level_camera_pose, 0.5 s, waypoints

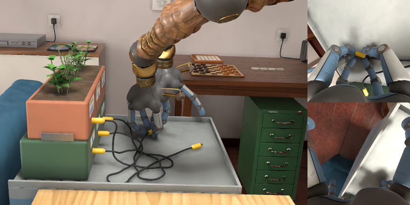R 60 474 1438, 7 98 20, -31 21 -93, 195, tips 0 -136 159, 137 0 162, 0 138 162, -139 0 162. L 7 485 1279, 11 94 31, 46 23 -86, 34, tips 0 27 179, 27 0 179, 0 -27 179, -27 0 179. Camera 510, 1 30 96, 100 -3 0
R515619609507598520469521407195t500500500i500500500m500500500r500500500 L502621570511594531546523414034t500500500i500500500m500500500r500500500

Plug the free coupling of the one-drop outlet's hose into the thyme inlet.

R515620610506598520469521407195i501500499 L502621570510594531546523414035t500501500m500499500
